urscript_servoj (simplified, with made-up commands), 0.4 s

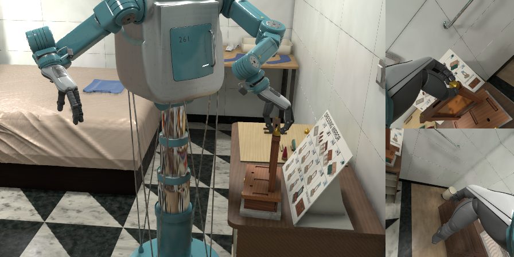R joints -43 33 72 123 76 -84 -21, 189 -541 395, -1 1 -100, 100 -1 -1, 96, tips 15 -12 123, 21 106 124, 4 106 125. L joints 72 -3 -93 67 36 -93 110, 520 1 309, 3 2 -100, -81 -59 -4, 18, tips 16 -30 124, 24 -63 125, 6 -63 124. Torso joints 553. Base. Camera 1310 -1065 832, -69 62 -38, 66 75 1
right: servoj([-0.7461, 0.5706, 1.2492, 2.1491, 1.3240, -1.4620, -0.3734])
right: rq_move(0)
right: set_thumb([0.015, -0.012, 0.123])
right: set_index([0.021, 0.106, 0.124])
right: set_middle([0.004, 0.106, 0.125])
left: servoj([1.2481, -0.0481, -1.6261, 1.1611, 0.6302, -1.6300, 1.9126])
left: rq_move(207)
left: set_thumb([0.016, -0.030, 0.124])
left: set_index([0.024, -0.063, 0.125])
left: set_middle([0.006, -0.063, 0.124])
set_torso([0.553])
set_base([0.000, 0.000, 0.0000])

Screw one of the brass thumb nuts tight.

right: servoj([-0.7459, 0.5709, 1.2484, 2.1496, 1.3229, -1.4617, -0.3727])
left: servoj([1.3020, 0.2188, -1.7097, 1.4808, 0.6181, -1.1929, 1.4540])
left: rq_move(246)
left: set_thumb([0.015, -0.038, 0.121])
left: set_index([0.023, -0.058, 0.123])
left: set_middle([0.006, -0.059, 0.123])
set_base([0.000, 0.000, -0.0001])
